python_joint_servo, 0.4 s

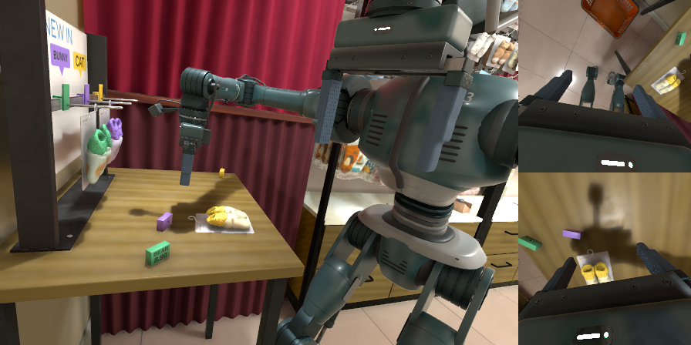R joints 95 73 -94 110 -92 88 61, 423 -356 110, 6 -3 -100, -40 -92 0, 110. L joints 115 28 -90 98 114 -98 72, 417 81 274, 0 0 -100, 0 -100 0, 110. Torso joints 334. Base. Camera 688 231 304, -62 -74 -26, -78 61 14
right.servo_j([1.658, 1.266, -1.648, 1.927, -1.599, 1.538, 1.070])
right.gripper.move(0.110)
left.servo_j([2.013, 0.486, -1.572, 1.706, 1.989, -1.717, 1.251])
left.gripper.move(0.110)
torso.move(0.334)
base.move(0.000, 0.000, 0.000)

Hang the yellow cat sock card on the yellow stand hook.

right.servo_j([1.567, 1.098, -1.667, 1.670, -1.242, 1.683, 1.007])
left.servo_j([2.012, 0.487, -1.572, 1.707, 1.988, -1.716, 1.252])
